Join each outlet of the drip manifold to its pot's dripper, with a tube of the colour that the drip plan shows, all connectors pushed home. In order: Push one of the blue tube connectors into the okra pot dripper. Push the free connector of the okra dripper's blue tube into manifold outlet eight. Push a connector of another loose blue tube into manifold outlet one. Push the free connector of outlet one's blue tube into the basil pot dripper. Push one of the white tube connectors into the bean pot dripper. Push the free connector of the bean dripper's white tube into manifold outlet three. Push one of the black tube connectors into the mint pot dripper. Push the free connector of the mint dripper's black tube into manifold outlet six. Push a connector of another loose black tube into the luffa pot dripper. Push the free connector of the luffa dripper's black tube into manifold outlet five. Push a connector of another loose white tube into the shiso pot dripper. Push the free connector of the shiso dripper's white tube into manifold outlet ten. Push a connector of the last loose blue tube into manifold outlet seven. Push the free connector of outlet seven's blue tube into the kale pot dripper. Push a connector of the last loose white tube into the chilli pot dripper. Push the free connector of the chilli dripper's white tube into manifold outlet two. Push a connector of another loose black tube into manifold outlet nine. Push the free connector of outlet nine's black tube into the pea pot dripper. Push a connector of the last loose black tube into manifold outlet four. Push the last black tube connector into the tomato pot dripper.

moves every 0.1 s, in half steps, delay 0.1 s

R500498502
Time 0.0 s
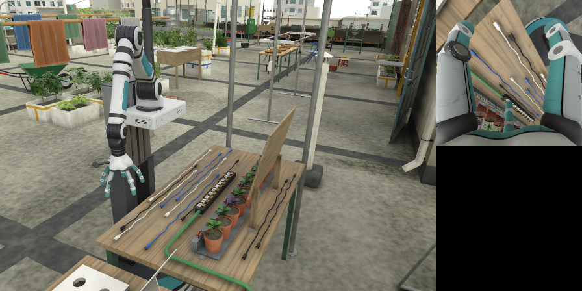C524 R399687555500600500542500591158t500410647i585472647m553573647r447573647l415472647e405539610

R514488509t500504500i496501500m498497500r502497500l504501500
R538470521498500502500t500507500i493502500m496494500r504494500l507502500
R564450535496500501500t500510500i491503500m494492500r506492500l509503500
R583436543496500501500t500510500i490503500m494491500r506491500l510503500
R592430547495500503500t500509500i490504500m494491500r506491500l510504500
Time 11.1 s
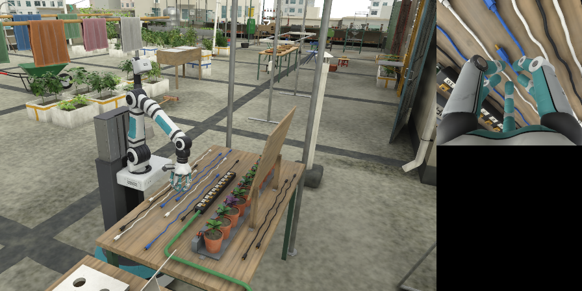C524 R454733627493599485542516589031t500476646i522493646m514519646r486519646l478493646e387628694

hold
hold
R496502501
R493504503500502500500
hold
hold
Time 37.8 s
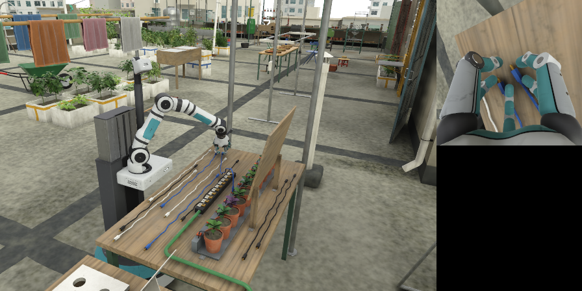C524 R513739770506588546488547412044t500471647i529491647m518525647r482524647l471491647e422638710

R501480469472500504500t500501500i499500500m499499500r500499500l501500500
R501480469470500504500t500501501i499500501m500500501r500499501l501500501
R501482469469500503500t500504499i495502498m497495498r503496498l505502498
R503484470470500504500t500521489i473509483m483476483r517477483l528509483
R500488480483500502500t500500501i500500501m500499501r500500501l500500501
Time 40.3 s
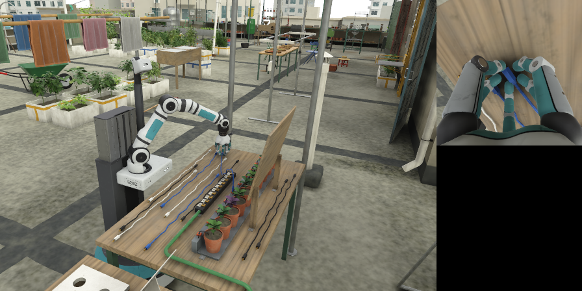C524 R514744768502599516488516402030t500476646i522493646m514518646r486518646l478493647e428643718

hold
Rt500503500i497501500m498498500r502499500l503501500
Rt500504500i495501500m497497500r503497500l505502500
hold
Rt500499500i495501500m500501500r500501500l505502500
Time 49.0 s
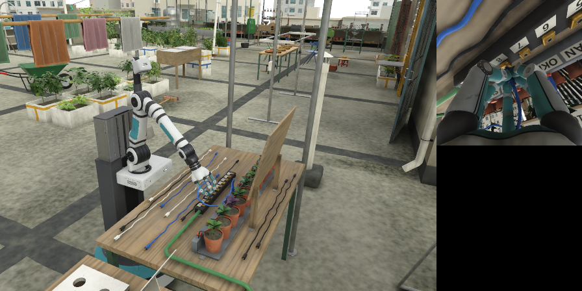C524 R495733616550584477576445465008t500493638i510498645m511509643r489510642l490497645e396629686

R507532495
R509534496
hold
hold
R507522495
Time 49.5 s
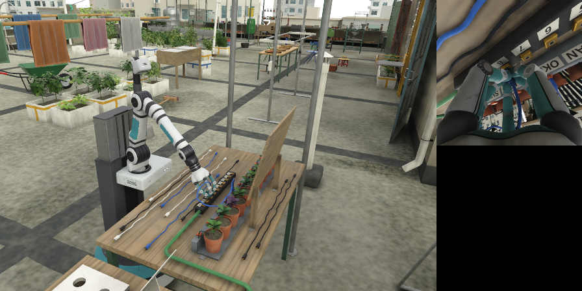C524 R495734616550584477576445465008t500494638i510498644m511509642r489510642l490498645e397630685

R505516497t500519484i457513452r527469461l544512451
R502510498t500511491i466510468m478476473r522476474l534509467
R500508498t500494502i491502491m492494494r508494494l509502491
R500504500t500481508i513495501m504510503r496510503l487495501
R498500502t500479508i517494502m505513504r495513504l483494502
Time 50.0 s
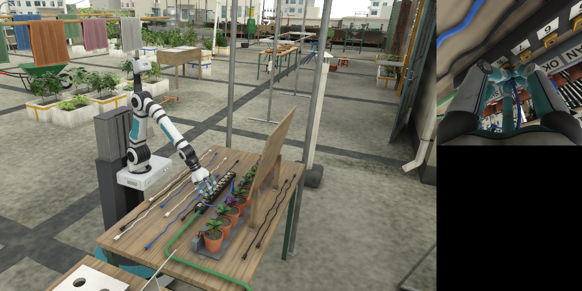C524 R495734616549584477576446465013t500488640i512496643m512510643r488510642l488496644e396630686

R491488504t500482508i518494504m506515505r494515505l482494503
R487470505t500493503i510497503m504509503r496511504l489497503
R477456509t500499501i503499501m501503501r497507502l497499501
R468448513i499500500m499499500r499504501l501500500
R457436517r501500500
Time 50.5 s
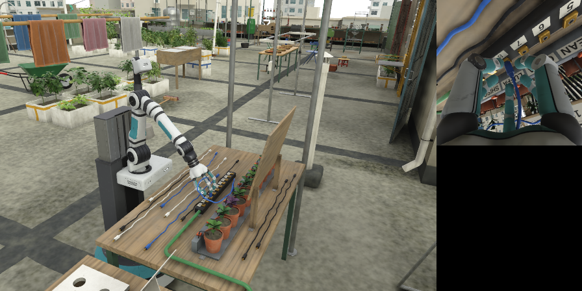C524 R490726618549584477576446465043t500472647i527491647m517523647r482526648l473491647e390628691

R452428520r502497499
R454428521r502496499
R459436520
R475462511
R491488502
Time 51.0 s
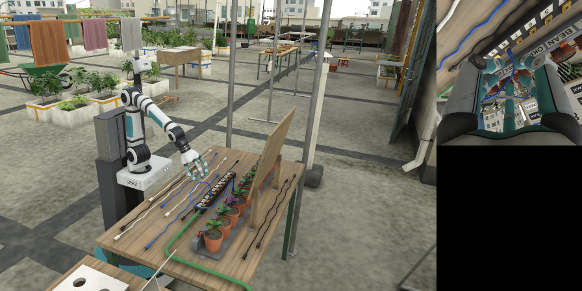C524 R480710623549584477576445465039t500472647i526491647m516522647r484523647l473491647e378628702

hold
hold
hold
hold
hold
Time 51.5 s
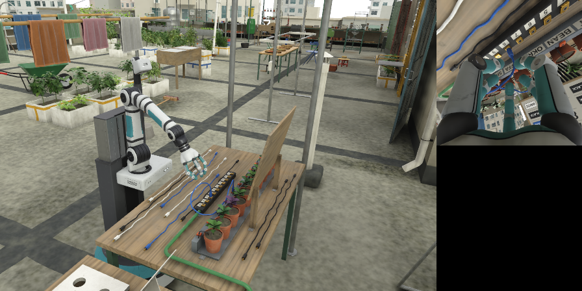C524 R480710623549584477576446464039t500472647i526491647m516522647r484523647l473491647e377628703

hold
R500500500
hold
hold
hold
R502472492501506494500t500503500i498501500m499498500r501498500l502501500
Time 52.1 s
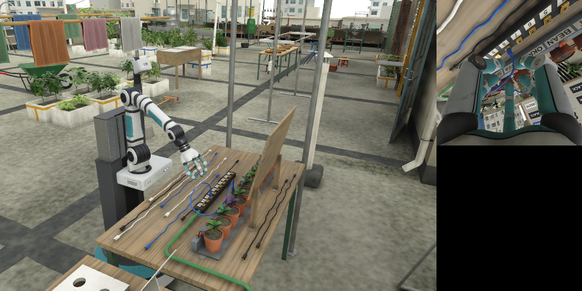C524 R480710623549584477576446464039t500472647i526491647m516522647r484523647l473491647e377628702

R507442485503516488500t500502499i499501499m499499499l501501499
R518414482510528482500t500510496i488504495m492489495r507489495l512504495
R532398485518538475500t500502500i499500500m499498500r501498500l501500500
R542392497523538472500t500502499i498501499m499498499r502497498l502500499
R549396517525534473500t500509496i488504494m493490494r508489493l511504494
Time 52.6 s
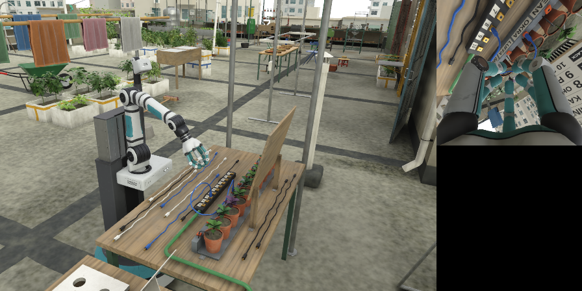C524 R486690620556578472556440443025t500478646i520493645m512516645r488517645l479493645e375629704

R556412545528526477500t500499500i501500501m501502501r499502501l499500501
R558432570529520480500t500497502
R554462590532514487500m505507504
R545492602534512493500l497499502
R531520607535512500500i502499501
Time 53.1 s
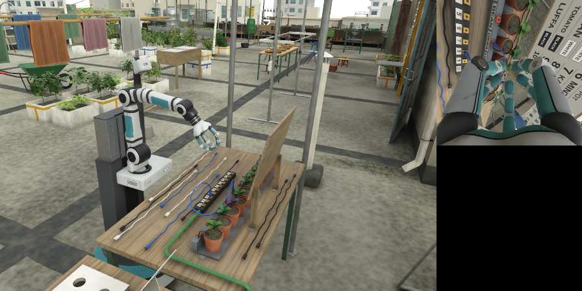C524 R502673640563576482531454417030t500477647i521493646m513518646r487518646l478493646e374629702

R519540609538512506500
R502556601538516513500
R490572592539520517500
R475580583536524520500
R467586573536528524500
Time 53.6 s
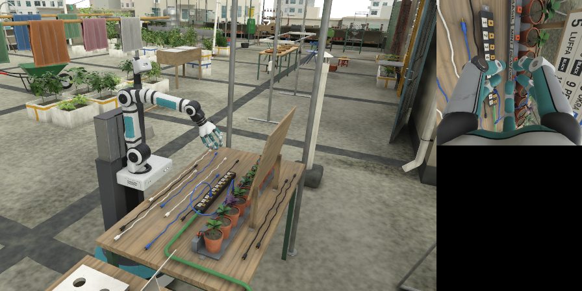C524 R502689668551586499518488402030t500476647i522493646m513519646r487519646l478493646e373629700

R472588559533532528500
R484590544530536531500
R502590529528538533500
R515590518525540534500
R518590510521542535500
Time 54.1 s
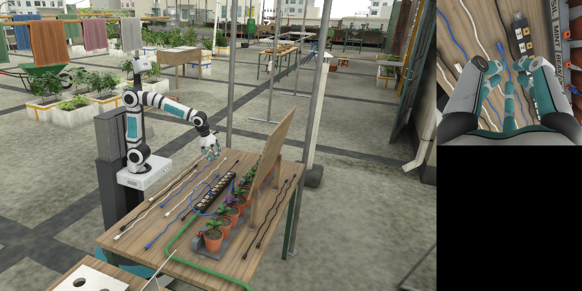C524 R498711679529595509487513402030t500476647i522493646m513519646r487519646l478493646e381628697

R517588506515540532500
R512580503510528527500
R506568499506514520500
R502540498504506511500
hold
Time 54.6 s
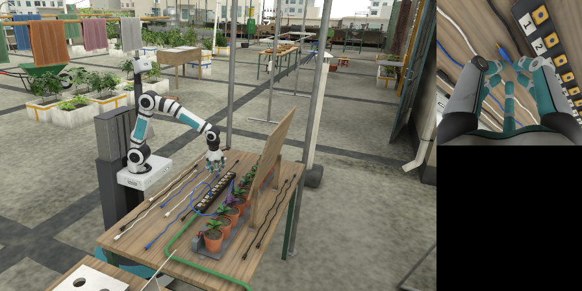C524 R502734680506599515458516411030t500476647i522493646m513519646r487519646l478493646e406631691

hold
hold
hold
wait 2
R497496497
hold
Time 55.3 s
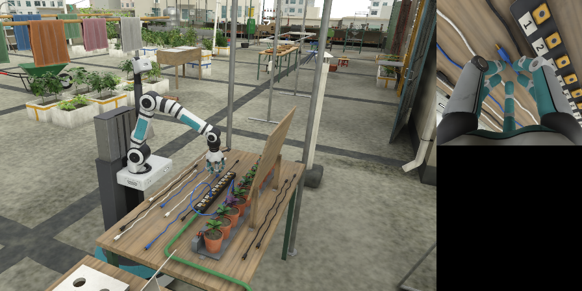C524 R502734680507599515458516411030t500476647i522493646m513519646r487519646l478493646e406631691

hold
hold
R507514514
R514528528
R516530530
R511524523
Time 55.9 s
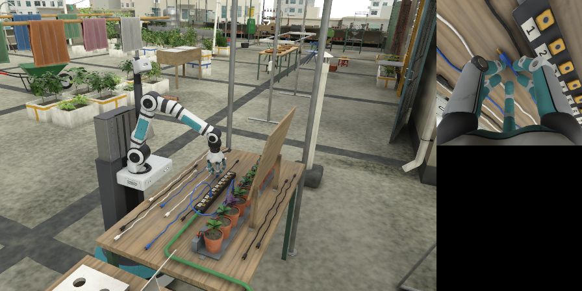C524 R503737683507599515458516411030t500476647i522493646m513519646r487519646l478493646e409632692

R505520515
R501520506
R500520502
R498518500
R498510500
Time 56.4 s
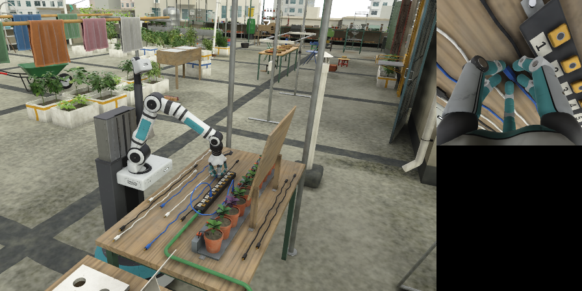C524 R505744687507599515458516411031t500476647i522493646m513519646r487519646l478493646e413633692

R496504499
hold
Rr499501501
Rt500501499m501501501
hold
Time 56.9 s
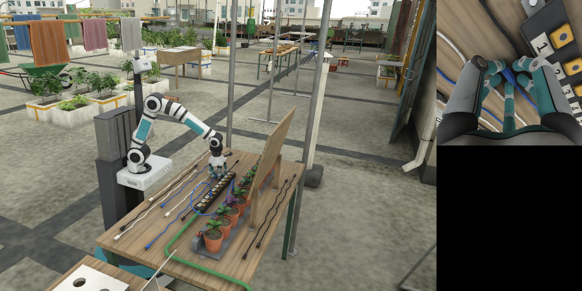C524 R505744687507599515458516411030t500476647i522493646m513518646r487518646l478493646e413633692

R498506500i499500500m500500501r500500501l501500500
Ri496501500m498497501r502497501l504501500
Rt500500501
Ri496502500m497497500r499501500l504501500
Ri495502500m497497500l504501500
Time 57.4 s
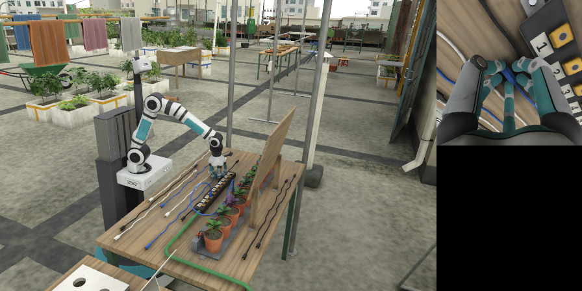C524 R505744687507599515458516411028t500475647i520493647m512516646r488517646l480494646e413633692

Rt500501499m500501500l504501500
Ri495501500r499502501l504502500
Ri495502500l500501500
Ri495502500r499502501
Ri495502500l499500500
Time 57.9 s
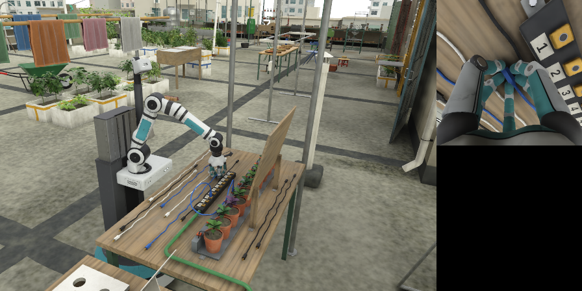C524 R506744687507599515458516411027t500475647i514495647m511515646r487517645l484495647e413633692

Rt500502499i497501498m499500500r500500501l503501499
Rt500503499i496501497m499498499r501498500l505501498
R496504499502500498500
R495500497511500494500
R495496497521500490500r501499500
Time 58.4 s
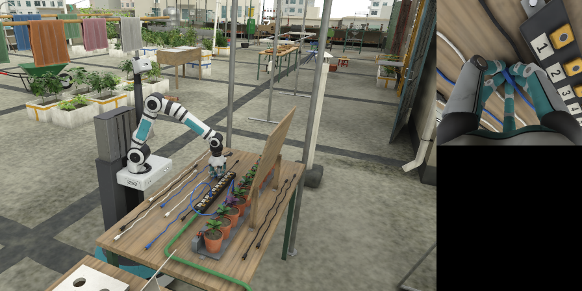C524 R505744687507599515458517411026t500476646i512496647m511514645r488517645l484495647e413633692

R495496495525500487500m498499499r500499500
R495496495523500489500
R497496495514500493500
hold
R498498500502500498500
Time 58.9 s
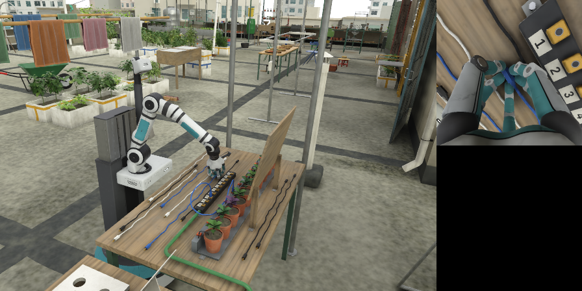C524 R505744687515593532460536415025t500477646i512496647m511514645r488517646l484495646e411633689

hold
hold
Rt500505497i492503495m496494497r505495496l509502495
Rt500518490i476508482m486481485r515481485l525508483
Rt500530480i461512463m477469468r524469468l539512464
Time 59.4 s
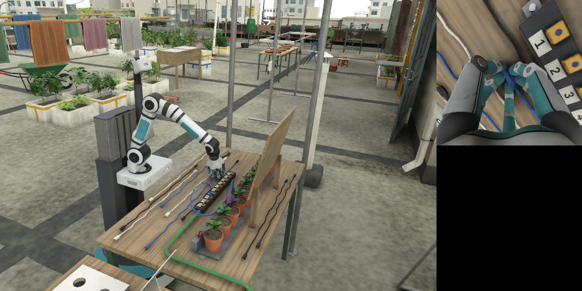C524 R505744687516593533460537416024t500478646i512497646m510513645r488516645l485496646e411633689

Rt500535473i456513449m474465456r527463456l544514451
Rt500530475i456513449m474468458l544513450
R497500497t500520484i456514447m473469457r528468458l542515450
R497490497t500517487l542515450
R496474499t500516489i457514449
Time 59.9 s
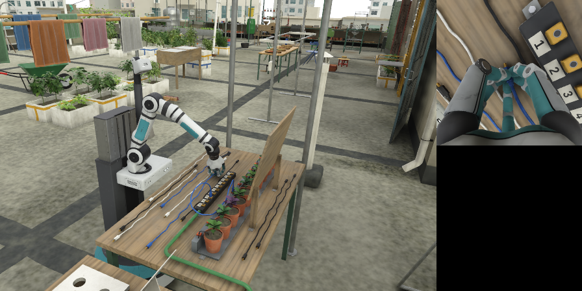C524 R505743687516593534461537416008t500492638i510497645m509508642r488510642l489496644e411633689

R496450499i458513451m472469457l542516450
R496440499m472470456r529471459
R498458500
R498484500t500514490i458514450m472470455r530471458
hold
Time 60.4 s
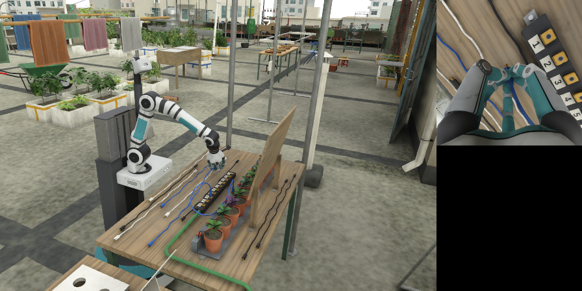C524 R505732687516593533460537416007t500492638i509497644m509508642r489510642l489496644e406631690

hold
Rt500513491m471470456r531472457l542516449
hold
R498494500498498500500
R498474500494490499500t501512492m471471457r531471456
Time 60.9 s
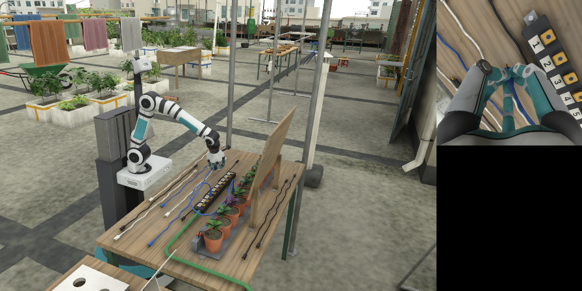C524 R505732687516593533461537416007t500492638i509497644m509508642r489510642l489496644e406631690

R500454500489480495500
R500440500479468493500t501511493i457514449m470471456r532472455
R502436500473458492500
R504436501471454492500t501510494l541516449
R504436501471454492500
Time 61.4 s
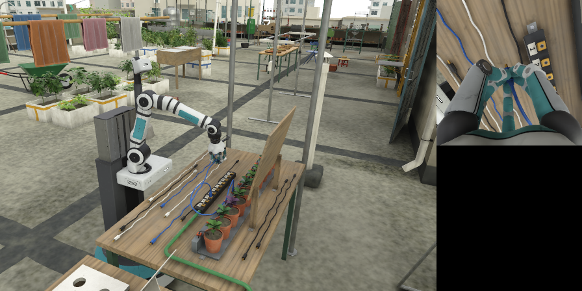C524 R506719686513597521487523403008t500492639i509497644m509508642r489510642l489496644e402630693

R506434501471454492500i457514448m470472456r533472454
R508434500471454492500t501509495m469472456
R510438500471454493500
R512438501471454492500
R516440500471454492500t501508496i457514447m469472455r533473455
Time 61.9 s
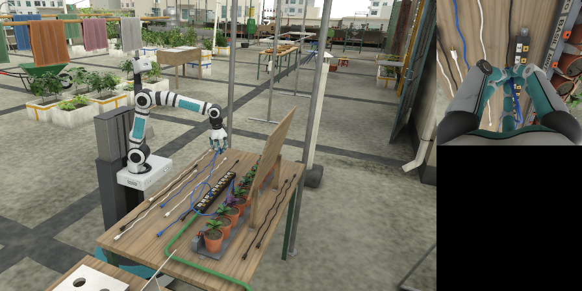C524 R509702686516599500531495405008t500492639i509497644m509508642r489510642l489497644e398629695

R523444499471454492500
R535460498471454492500t501507497
R542480495471454492500
R540512495471454492500t501506497i457514446m468472455r534473455
R534540493473454492500t500522481i456514449m473468457r526468460l543513452
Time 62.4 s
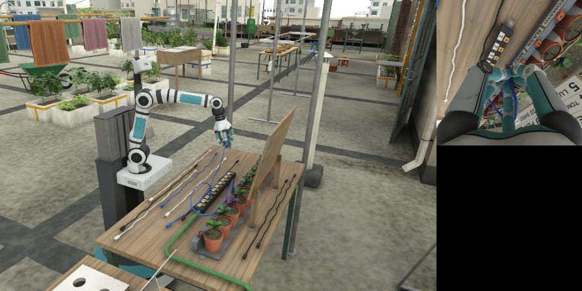C524 R518692685528595483566469432008t500492639i509497644m509508642r490511642l489497644e399629696

R526558494473456492500
R518566494477462491500
R511574494487478495500
R508580493
R505578495
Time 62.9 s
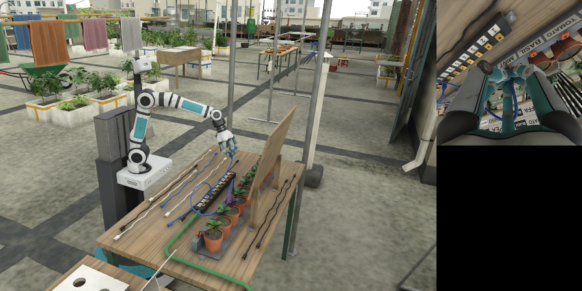C524 R525710684539589476581455463007t500493638i509498645m509508643r488510642l489496644e401630697

R503566495500500498500
R503552497
R501538496
R500518498
hold
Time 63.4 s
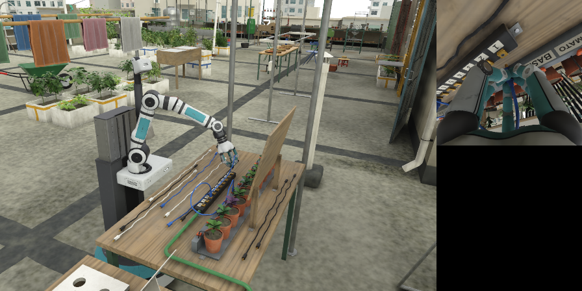C524 R527725683540589476581454462007t500493638i509498645m509508643r488510642l489496644e407631697

R496498499
R496498499
hold
hold
hold
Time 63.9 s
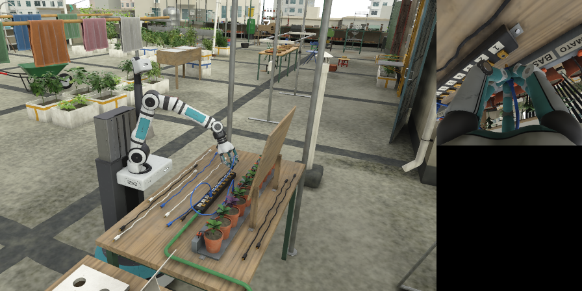C524 R526725683540589477581454462007t500493638i509498645m509508643r488510642l489496644e407631697

hold
hold
hold
hold
hold
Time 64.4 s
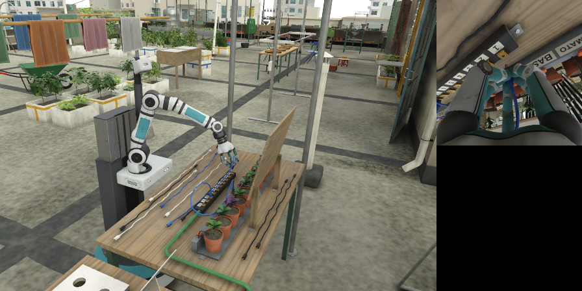C524 R526725683540589477581454462007t500493638i509498645m509508643r488510642l489496644e407631697

hold
R498510500
R498520500502500502500
R496522499
R496516499
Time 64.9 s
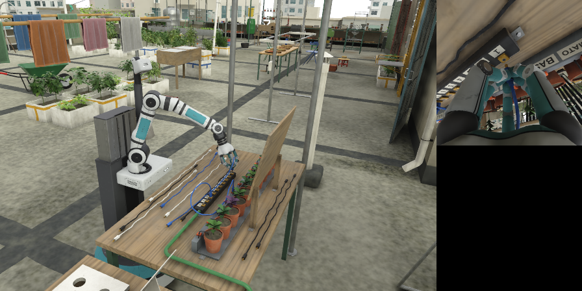C524 R527728683539589477581455462007t500493638i509498645m509508643r488510642l489496644e408632697

R496514499
R498512500
R500514500
R500516498
R500516498
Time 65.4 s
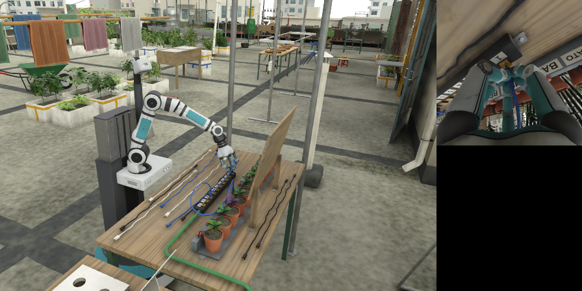C524 R526732683539589477581455462007t500493638i509498645m509508643r488510642l489496644e410632697

hold
hold
R500516498
R502522498
R503526497t500520483
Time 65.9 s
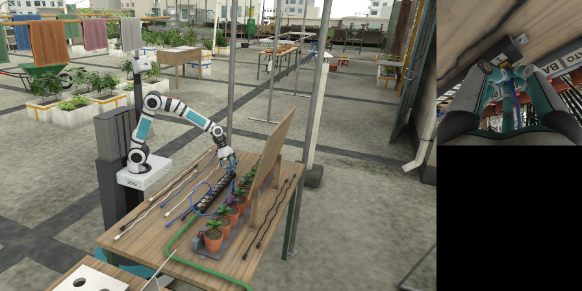C524 R526733683539589477581455462007t500493638i509498645m509509643r488510642l489497644e411632697

R503532497
R505536495
R505532495
R507534495
hold
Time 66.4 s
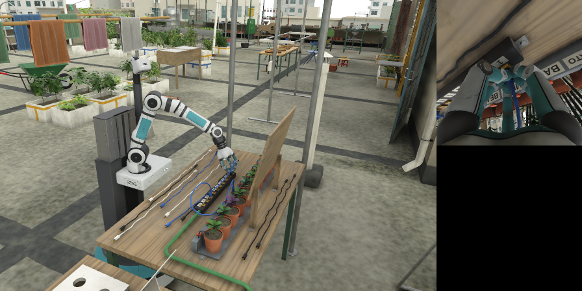C524 R526734683540589477581454462007t500493638i509498644m509509643r488510642l489497644e412632697

hold
hold
R505524497
R505516497t500515488i463511464m478473470r523474472l536511466
R502512498t500505496i485504490m491489492r509490492l515505491
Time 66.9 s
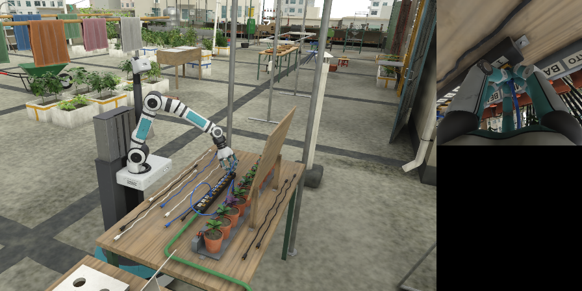C524 R526734683539589477581455462007t500493638i509498644m509509643r488509642l489497644e411633697

R502508498t500500499i500501500m500500501r501500500l500501500
R500506500t500499500i501500500m500501500r500501500l500501500
R498502500l500500499
R495488503t500499500i500500499m500500499r501500499l500500499
R489472506t500497500i502500499m501501499r500501499l498499499
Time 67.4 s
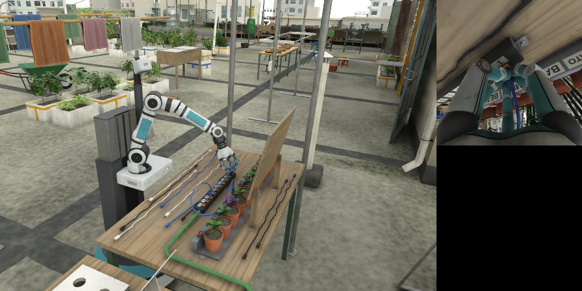C524 R526734683538589477581455462013t500491638i511497645m510511644r485512644l486496645e410632697

R477456511t500490503i507498500m504506500r498507500l492497500
R468446515t500487506i512496501m505508502r497510502l488496501
R461434520t500487507i513495502m505508503r497510503l490496502
R458426521t500491505m503506503r499506503
R456426521t500495503r500502502
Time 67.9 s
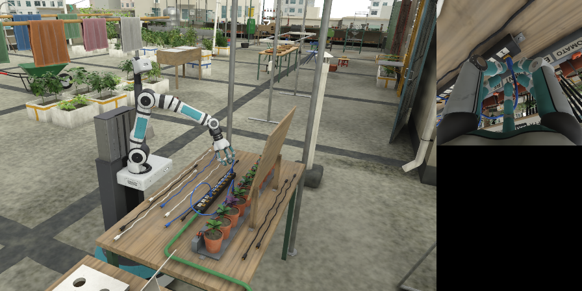C524 R519720688539589477581455462033t500477644i522493646m515519645r483521645l476492646e401630697

R461436520t500497501r501500501
R477460513t500498501m500502500l499500500
R491486502
hold
hold
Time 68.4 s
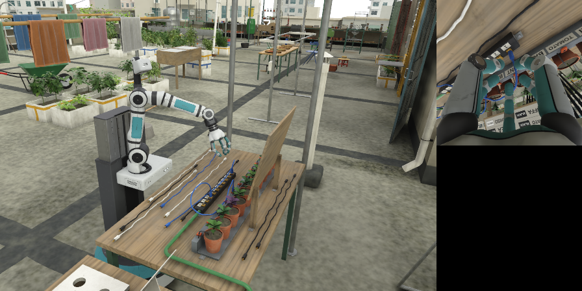C524 R513709691539589477581455462038t500473647i526492647m516522646r484522646l474492646e390628697

hold
hold
R485470503499496496500t500504500i497501500m498497500r502498500l502501500
R471440502496488491500t500504498i494502497m497495498r503496498l505501498
R459414489488476489500t500515492i478507488m487482489r513483489l520507489
R462402469481466492500t500501500i499500500m500499500r501499500l501500500
